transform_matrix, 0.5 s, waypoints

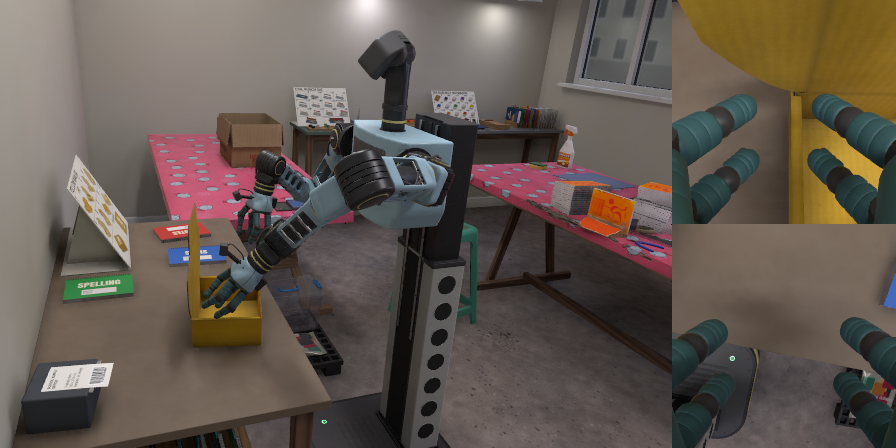R 370 -233 138, 26 1 -97, 23 -97 5, 62, tips 18 -39 131, 19 39 131, -19 39 131, -19 -39 131. L 536 133 121, 69 -14 -71, -20 -98 0, 30, tips 19 23 131, 19 -23 131, -19 -23 131, -19 23 131. Base. Camera 703 1252 729, -36 -87 -34, -93 36 6
right matrix: 0.938 0.230 0.259 0.370 0.236 -0.972 0.008 -0.233 0.254 0.054 -0.966 0.138; gripper: 0.062; thumb: 0.018 -0.039 0.131; index: 0.019 0.039 0.131; middle: -0.019 0.039 0.131; ring: -0.019 -0.039 0.131
left matrix: 0.696 -0.202 0.689 0.536 -0.143 -0.979 -0.143 0.133 0.703 0.001 -0.711 0.121; gripper: 0.030; thumb: 0.019 0.023 0.131; index: 0.019 -0.023 0.131; middle: -0.019 -0.023 0.131; ring: -0.019 0.023 0.131
base: 0.000 0.000 0.000

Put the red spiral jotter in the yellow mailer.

right matrix: 0.937 0.335 0.098 0.342 0.335 -0.942 0.010 -0.262 0.096 0.023 -0.995 0.139; gripper: 0.068; thumb: 0.018 -0.042 0.131; index: 0.019 0.042 0.131; middle: -0.019 0.042 0.131; ring: -0.019 -0.042 0.131
left matrix: 0.697 -0.202 0.688 0.538 -0.144 -0.979 -0.142 0.137 0.703 0.000 -0.712 0.134; thumb: 0.019 0.024 0.131; middle: -0.019 -0.024 0.131
